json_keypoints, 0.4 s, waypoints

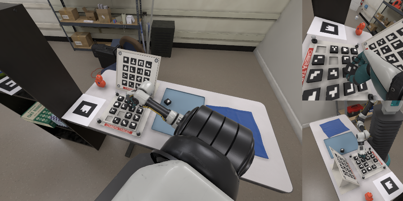R 453 -345 91, 2 20 -98, 99 -13 0, 22, tips 15 20 124, 15 70 125, 7 45 62, -10 42 56, -22 42 51. Base. Head -50 51. Camera 42 -63 732, 40 -48 -78, -77 -64 0
{"arm": {"points": [450.1, -368.9, 208.2, 432.1, -342.1, 90.8, 473.7, -347.6, 90.6], "thumb": [15.2, 20.4, 124.3], "index": [14.6, 69.7, 124.9], "middle": [6.7, 45.1, 62.3], "ring": [-10.4, 41.9, 56.1], "little": [-21.8, 41.5, 51.1]}, "base": [0.0, 0.0, 0.000], "head": [-0.874, 0.891]}

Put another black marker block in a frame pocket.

{"arm": {"points": [498.8, -300.5, 195.7, 477.6, -281.0, 78.4, 502.9, -272.1, 78.4], "thumb": [17.0, 40.0, 120.2], "index": [17.3, 52.1, 119.9], "middle": [6.7, 44.8, 62.5], "ring": [-10.6, 42.1, 55.8], "little": [-21.1, 40.7, 51.8]}}
